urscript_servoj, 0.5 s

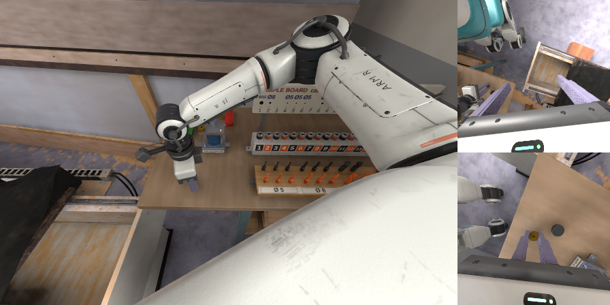R joints 100 17 -114 100 -83 68 1, 415 -41 27, -1 0 -100, 98 -19 -1, 24. L joints -8 125 41 112 -46 101 -138, 318 305 345, 0 0 -100, 0 100 0, 128. Torso joints 345. Base. Head -26 50. Camera 139 -34 489, 57 -29 -77, -45 -90 0
servoj([1.7504, 0.2891, -1.9832, 1.7450, -1.4480, 1.1920, 0.0166]) # right
rq_move(206) # right
servoj([-0.1322, 2.1789, 0.7088, 1.9536, -0.7981, 1.7584, -2.4151]) # left
rq_move(0) # left
set_torso([0.345])
set_base([0.000, 0.000, 0.0000])
set_head([-0.4620, 0.8738])

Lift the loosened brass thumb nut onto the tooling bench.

servoj([1.7275, 0.2828, -1.9988, 1.7359, -1.4737, 1.1732, 0.0222]) # right
rq_move(179) # right
set_base([0.000, 0.000, -0.0001])
